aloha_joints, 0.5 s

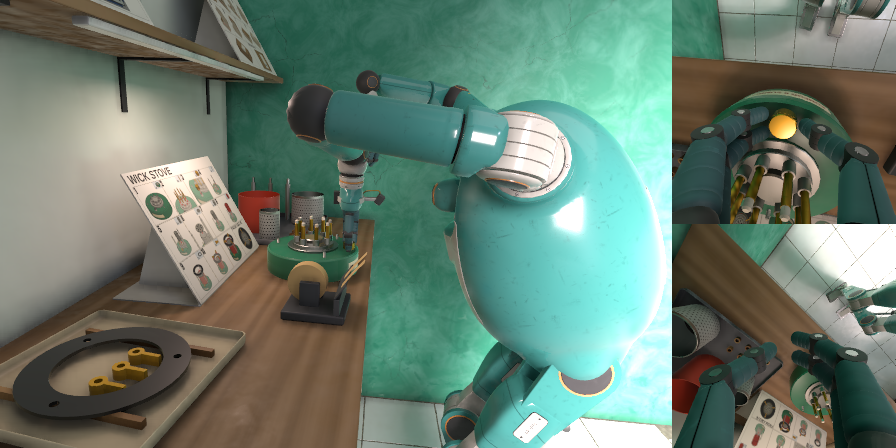R joints 120 99 -85 107 110 -96 -111, 428 -379 256, -1 -1 -100, -83 56 0, 15, tips 0 -16 145, 12 16 146, -12 15 147. L joints 116 31 -90 104 -86 68 -163, 394 -76 80, 2 -12 -99, -19 97 -12, 31, tips 0 25 145, 12 -24 147, -12 -23 147. Torso joints 434. Base. Camera 148 945 386, 26 -94 -24, -96 -27 4
[2.022, 0.546, -1.565, 1.813, -1.506, 1.180, -2.839, 0.25, 0.000, 0.025, 0.145, 0.012, -0.024, 0.147, -0.012, -0.023, 0.147, 2.092, 1.722, -1.488, 1.867, 1.924, -1.684, -1.944, 0.12, 0.000, -0.016, 0.145, 0.012, 0.016, 0.146, -0.012, 0.015, 0.147, 0.434, 0.000, 0.000, 0.000]

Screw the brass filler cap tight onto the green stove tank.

[2.068, 0.514, -1.602, 1.836, -1.554, 1.190, -2.078, 0.26, 0.000, 0.025, 0.145, 0.012, -0.025, 0.147, -0.012, -0.024, 0.147, 2.089, 1.720, -1.490, 1.867, 1.923, -1.681, -1.944, 0.12, 0.000, -0.017, 0.146, 0.012, 0.016, 0.146, -0.012, 0.015, 0.147, 0.435, 0.000, 0.000, 0.000]
